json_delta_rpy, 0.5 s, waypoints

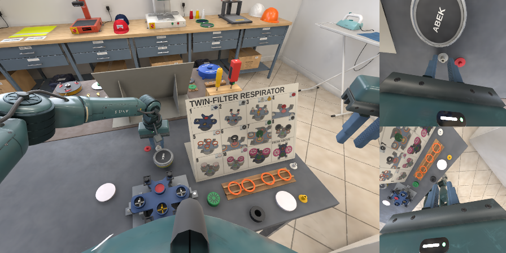R 332 -330 317, 0 0 -100, -38 -92 0, 21. L 552 135 24, 0 0 -100, -13 99 0, 26. Base. Head 0 45. Camera 111 0 571, 71 0 -70, 0 -100 0

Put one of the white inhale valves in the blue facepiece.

{"right": {"position": {"x": 0.0, "y": 0.1, "z": 0.0}}, "left": {"position": {"x": 0.4, "y": 0.1, "z": -0.2}, "rotation": {"roll": 0.0, "pitch": -0.1, "yaw": 0.0}, "grip": 0.09}, "base": {"forward": -0.5, "left": -0.1, "turn_left": 0.0}}
